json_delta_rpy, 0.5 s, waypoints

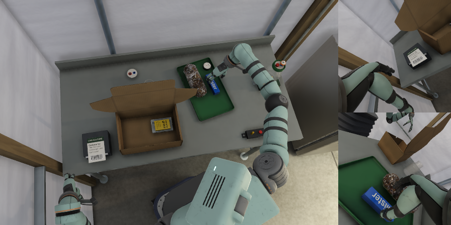R 552 -375 89, 0 0 -100, 11 99 0, 58, tips 13 4 105, 18 75 105, 3 74 105. L 360 413 200, 0 0 -100, -100 0 0, 81, tips 13 10 103, 18 -89 104, 3 -89 105. Base. Camera 135 169 1283, 29 -19 -94, -47 -88 4

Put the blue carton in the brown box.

{"right": {"position": {"x": 0.3, "y": 0.6, "z": -23.5}, "grip": 0.62, "thumb": {"thumb_x": 0.0, "thumb_y": 4.0, "thumb_z": 0.0}, "index": {"index_x": 0.0, "index_y": -5.0, "index_z": 0.0}, "middle": {"middle_x": 0.0, "middle_y": -5.0, "middle_z": 0.0}}, "left": {"position": {"x": -0.1, "y": 0.0, "z": 0.0}}, "base": {"forward": 0.1, "left": 0.0, "turn_left": 0.0}}
